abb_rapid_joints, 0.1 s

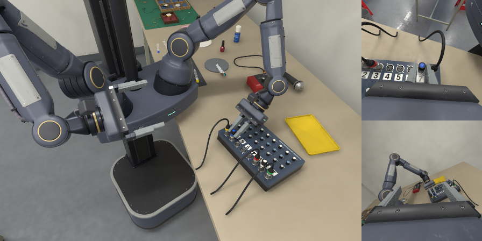R joints 39 10 23 124 64 77 70, 361 -104 375, 14 99 -7, 90 -16 -41, 110. L joints 37 39 13 109 17 46 48, 388 208 86, -4 -69 -72, -100 5 0, 21. Torso joints 556. Base. Camera 760 -275 768, -58 37 -73, 56 83 -2
T_ROB_R: MoveAbsJ [38.8,9.8,22.9,123.9,64.4,76.7,69.9], vmax, fine, tool0;
T_ROB_R: g_MoveTo 110.0;
T_ROB_L: MoveAbsJ [37.4,39.5,13.1,109.2,16.7,46.3,48.0], vmax, fine, tool0;
T_ROB_L: g_MoveTo 21.4;
Set_torso [556.2];
Set_base [0.0,0.0,0.0];

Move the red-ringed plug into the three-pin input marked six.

T_ROB_L: MoveAbsJ [37.7,38.5,12.9,108.6,16.5,48.0,48.1], vmax, fine, tool0;
Set_base [0.0,0.1,0.0];
